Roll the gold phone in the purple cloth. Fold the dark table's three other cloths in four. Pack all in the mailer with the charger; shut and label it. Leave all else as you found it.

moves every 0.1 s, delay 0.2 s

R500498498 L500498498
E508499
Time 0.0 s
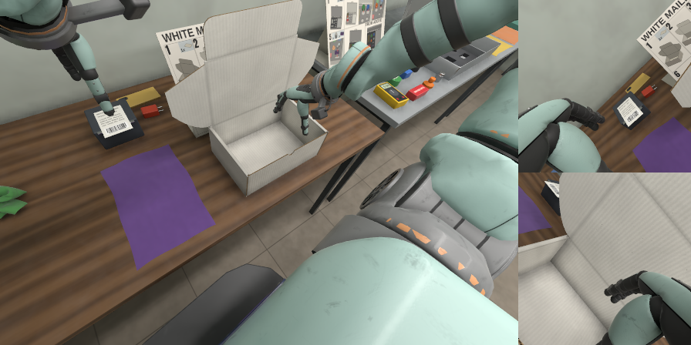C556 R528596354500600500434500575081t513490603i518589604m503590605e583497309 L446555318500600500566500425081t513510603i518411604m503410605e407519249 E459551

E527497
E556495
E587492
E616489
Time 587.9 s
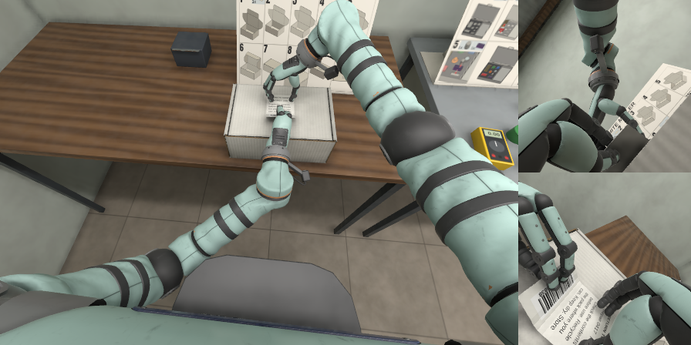C561 R514610368500600497400500508040t513513605i518566606m504566606e560572301 L513609350503547588491588454000t512466603i517458605m503458605e449621258 E506554

R500502498
R500500498
R500500498
hold
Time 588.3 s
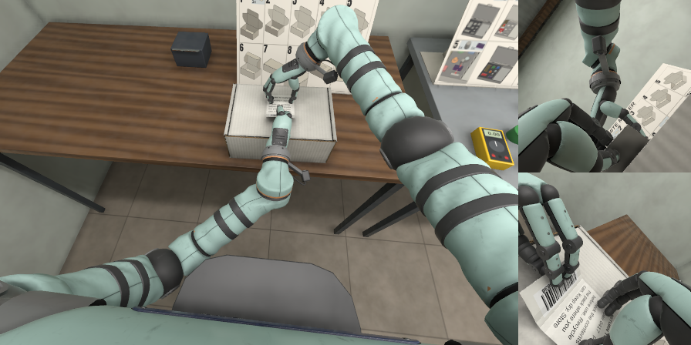C561 R514612367499600498400500508040t513513605i518566606m504566606e560573301 L513609350503547588491588454000t512466603i517458605m503458605e449621258 E506554

Lt501491497i500507497m501504498
Rt500500499m500500499
hold
hold
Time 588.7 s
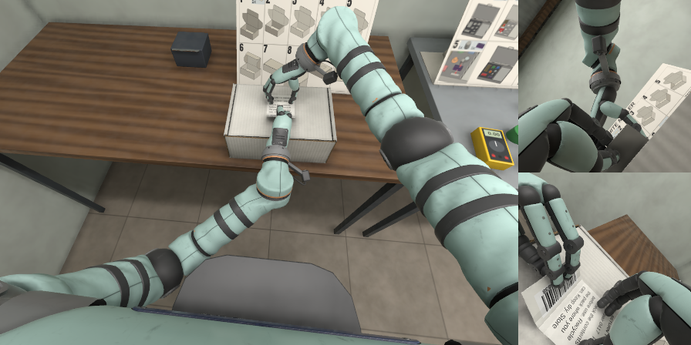C561 R514612367499600498400500508040t513513605i518566606m504566605e560573300 L513609350503547588491588454000t512467603i517458605m504458605e449621258 E506554

hold
L500497498t500495499i500503499m500502499
Rm500500501 L500497497t499500500i499500500m499500500
Ri500499499 L500496497t500501500i500499500m500499500
L500496497t500501500i500498500m500498500
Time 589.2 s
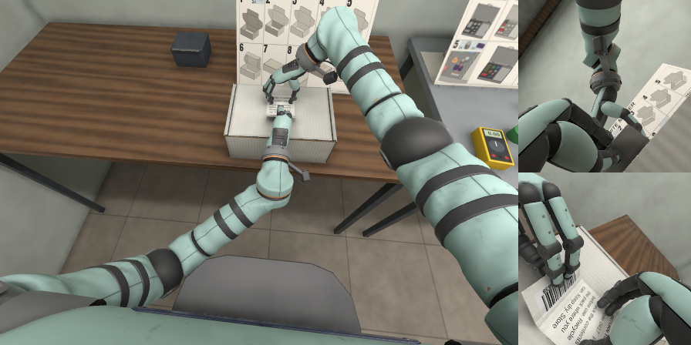C561 R514612367499600498400499508040t513513604i518566606m504566605e560573300 L513609350503547588491588454000t512467604i517457605m504458605e449621258 E506554

L499496497t500501499i500497500m501497500
Ri500501500 Lt500501499i500496500m500496500
L500497498t500508499i500489500m500488500
Lt501510499
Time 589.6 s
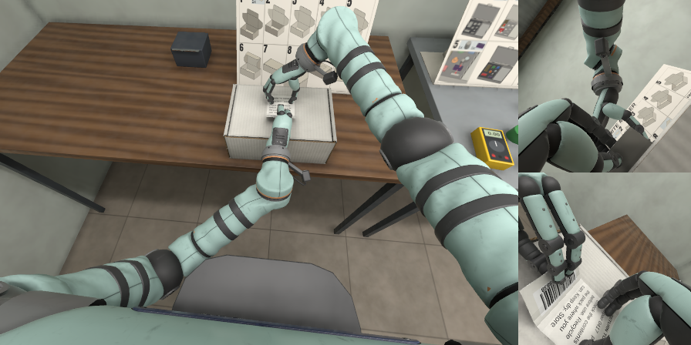C561 R514612367499600498400499508040t513513604i518565605m504565605e560573300 L513608350503547588491588454003t512471604i517455605m504455605e449621258 E506554

Rm499501500 Lt501510500
Lt501507500
Lt501504500
L499499497t501502500i501499500
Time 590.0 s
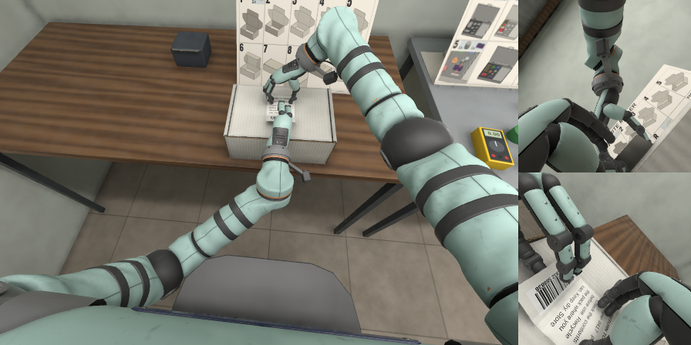C561 R514612367499600498400499508040t513513604i518566605m503565605e560573301 L513608350503547588491588454024t512482604i517445605m504445605e449621258 E506554

L499499494t501501500
L499499490t501500500
L499498488t500499501
L498498487
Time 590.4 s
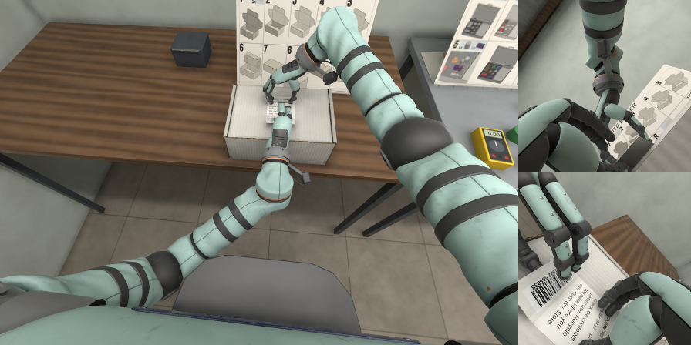C561 R514612367499600498400499508040t513513604i518566605m503566605e560573300 L513608347503547588491588454025t513482604i518445605m504444605e449621256 E506554

Rm501501501 L497498487t500497501
L497497489t500496500
L495496490t500495500
L494495490
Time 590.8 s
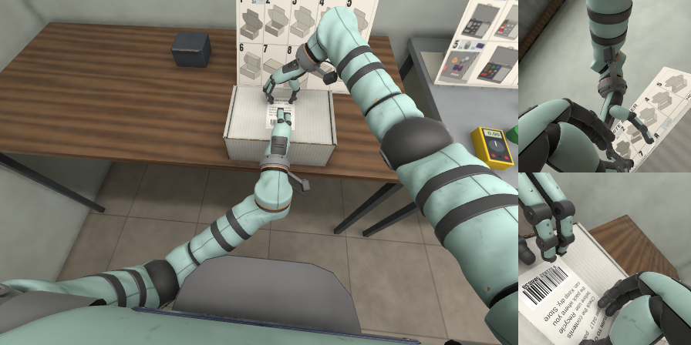C561 R514612368499600498400499508040t513513604i518566605m503566605e560573301 L512608343503547588491588454023t513480605i518444605m504444605e447622252 E506554

L494493490
L495494493t499499500
L496496496
hold
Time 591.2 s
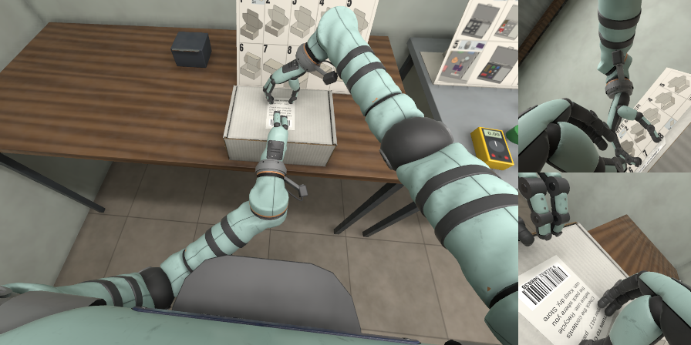C561 R514612368499600498400499508040t513513604i518566605m504566606e560573301 L510606339503547588491588454020t513477605i518444605m504444605e445623249 E506554

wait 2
L500498499
hold
R500500499
Rm499500500
R500500498
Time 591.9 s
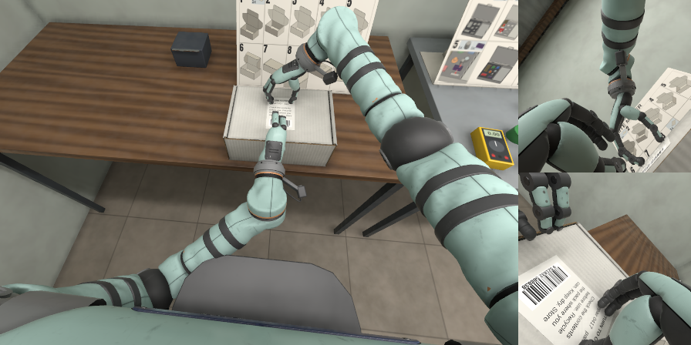C561 R514612368499600498400499508040t513513604i518566605m504566605e560573301 L509605339503547588491588454020t512477605i518444605m504444605e445623249 E506554

hold
hold
R501501499
Rm500501500
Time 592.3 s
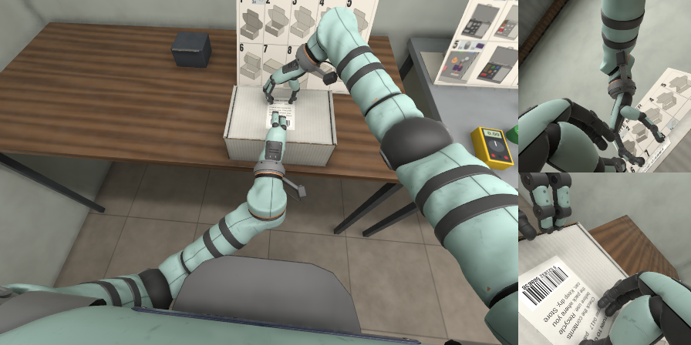C561 R514612368499600498400499508040t513513604i518566605m503566605e560573301 L509605339503547588491588454020t512477605i518444605m504444605e445623249 E506554

hold
R500500499
hold
Rt500500501
Rm500500501
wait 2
L499499497499500499500e498500501
L499499493497502499500
L499500489495504498500
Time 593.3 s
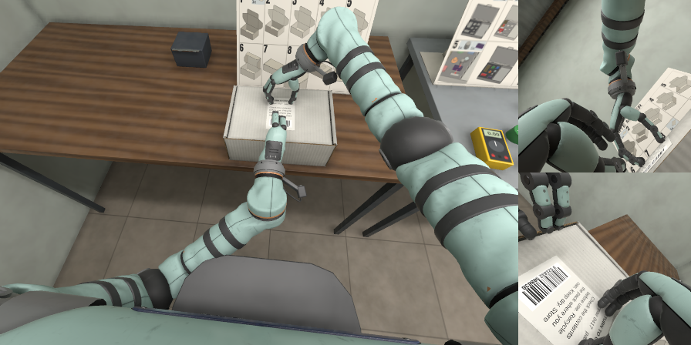C561 R514612368499600498400499508040t513513605i518566605m503566605e560573301 L509605338504547588491588453020t512477605i518444605m504444605e445623249 E506554

L498501486493505498500
L498502486492506498500
Rt499500500 L499504487491506498500
L501507489491505499500
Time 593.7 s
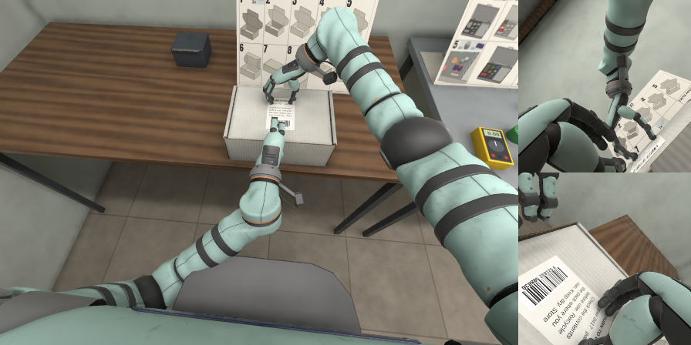C561 R514612368499600498400499508040t513513605i518566605m503566605e560573301 L509607333512556582490583445020t512477605i518444605m504444605e442624245 E506554

L503510490492505501500
L504511491493505502500
Rt499500499 L504513492493505502500
L504514495494504501500
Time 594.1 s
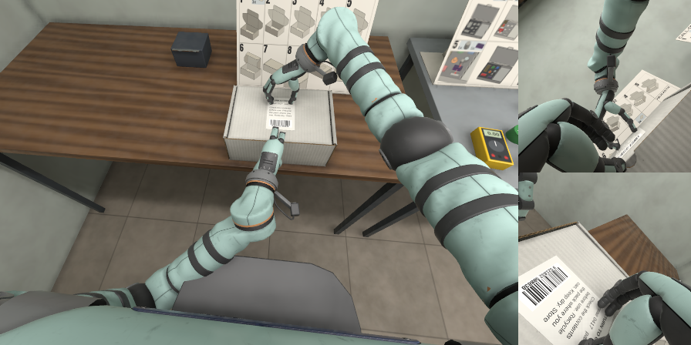C561 R514612368499600498400499508040t513513605i518566605m503566605e560573301 L510611328517566574485576436020t512477605i518444605m504444605e440624242 E506554

L504514498496502501500
L503514500498501501500e497500504
Rt501500500 L502513501
L501509501
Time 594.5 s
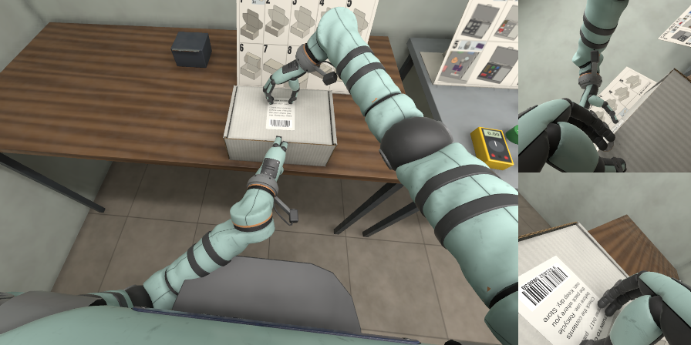C561 R514612368499600498400499508040t512513604i518566605m503566605e560573301 L512618327519570568481571432020t512477605i518444605m504444605e439624242 E506554

L501506500
hold
hold
hold
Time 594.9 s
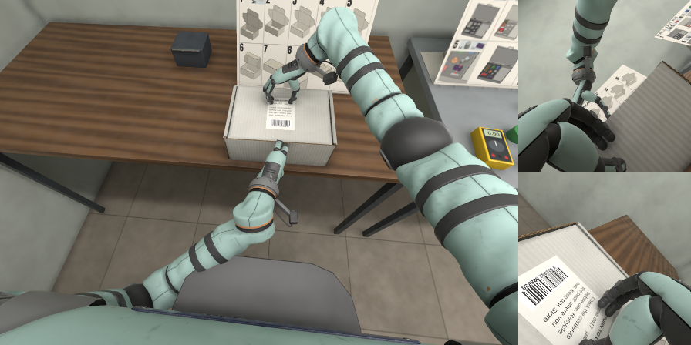C561 R514612368499600498400499508040t513513604i518566605m503565605e560573301 L512622327519570568481571432020t512477605i518444605m504444605e438624242 E506554

Rm501501501 L500499500
L500499501
L500498502
L500498503
R500501498 L500499504
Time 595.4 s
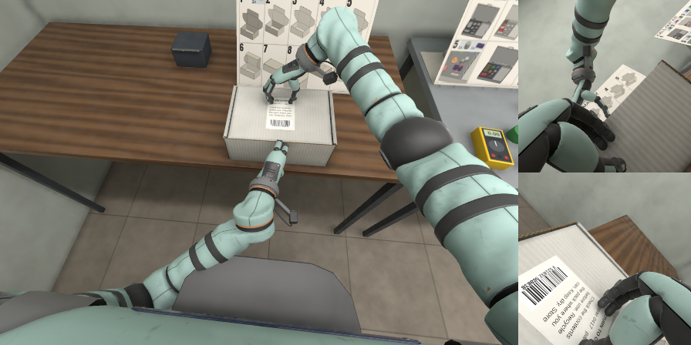C561 R514612368499600498400499508040t513513604i518566605m504566605e560573301 L512622328519571568481571432020t512477605i518444605m504444605e439624242 E506554

Rm500501500 L500499505
L500499505
L500500507
Rm500501501 L500500507m499496502
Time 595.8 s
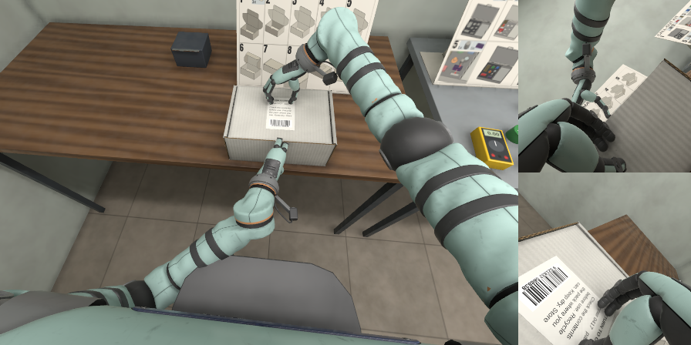C561 R514612368499600498400499508040t513513604i518566605m504566605e560573301 L512621330519570569481571432018t512477605i518444605m504447604e439624244 E506554

L500500507
L500500506m499495502
R500501499m500501501 L500500506
L500500506
